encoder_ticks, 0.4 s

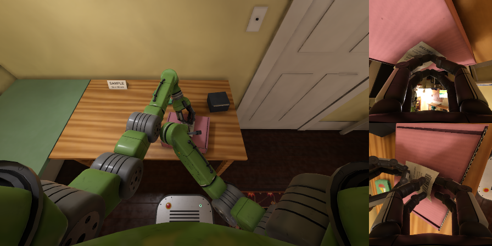R joints -43 -14 38 96 105 132 -20, 445 -5 93, 46 -17 -87, -89 -12 -44, 15, tips 19 -16 146, 18 15 146, -18 16 147, -18 -16 147. L joints -13 39 28 22 90 -146 -154, 525 -26 90, -48 -38 -79, 62 -79 0, 0, tips 18 6 145, 18 -5 145, -18 -6 145, -18 5 145. Torso joints 706. Base. Head 0 57. Camera 101 0 740, 54 0 -84, 0 -100 0
1554,1887,2485,3138,3240,3548,1823,15,19,-16,146,18,15,146,-18,16,147,-18,-16,147,1904,2493,2362,2303,3073,382,293,0,18,6,145,18,-5,145,-18,-6,145,-18,5,145,706,0,0,2048,2048,2699

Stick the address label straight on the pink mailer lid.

1594,1904,2523,3089,3248,3634,1750,15,19,-15,146,18,16,146,-18,15,146,-18,-16,147,1904,2495,2354,2306,3069,387,287,0,19,-14,134,18,23,127,-18,21,128,-18,-22,127,706,0,0,2048,2049,2699
